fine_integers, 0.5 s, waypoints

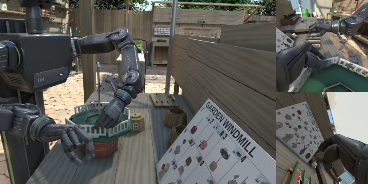R 538 -325 167, 72 -22 -66, 70 22 68, 23, tips 13 22 104, 20 57 106, 6 57 106, -8 34 56, -18 33 50. L 460 -159 154, -58 -30 -76, -44 90 -1, 0, tips 13 -33 104, 14 -46 105, 5 -37 53, -8 -35 48, -18 -34 44. Base. Camera 795 -638 462, -35 88 -31, 92 38 4
53801,-32534,16750,15366,17529,4308,2264,1280,2163,10437,2039,5694,10578,563,5679,10567,-846,3399,5564,-1811,3309,4988,45995,-15855,15413,5492,-23851,2203,0,1275,-3275,10394,1359,-4640,10508,514,-3748,5309,-833,-3457,4800,-1804,-3376,4365,0,0,0

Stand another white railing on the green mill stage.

53794,-32547,16749,15363,17530,4301,2313,1279,2172,10438,2032,5747,10573,561,5684,10564,-848,3404,5579,-1758,3335,4913,46007,-15760,14898,5494,-23851,2203,0,1411,-4226,10043,1495,-3736,10159,508,-3740,5337,-839,-3469,4772,-1773,-3380,4367,-4,5,-1
